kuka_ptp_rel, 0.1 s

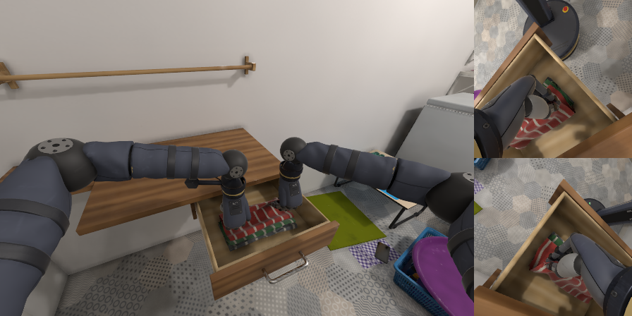R joints 92 34 -95 88 93 -89 -149, 581 -159 755, 52 22 -83, -76 -32 -56, 0, tips 13 40 124, 21 49 125, 4 49 126, -13 47 122, -28 49 109. L joints 101 16 -106 94 103 -77 -90, 504 32 756, 54 16 -83, 80 22 56, 0, tips 14 -42 124, 22 -49 125, 3 -46 125, -12 -47 121, -28 -49 110. Torso joints 487. Base. Head 0 33. Camera 139 0 1219, 84 0 -54, 0 -100 0

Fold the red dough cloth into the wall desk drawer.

R: PTP_REL {A1 -0.29, A2 0.77, A3 0.01, A4 1.14, A5 0.00, A6 0.10, A7 0.39}
L: PTP_REL {A1 -0.48, A2 -0.08, A3 0.13, A4 0.26, A5 0.36, A6 0.10, A7 0.29}
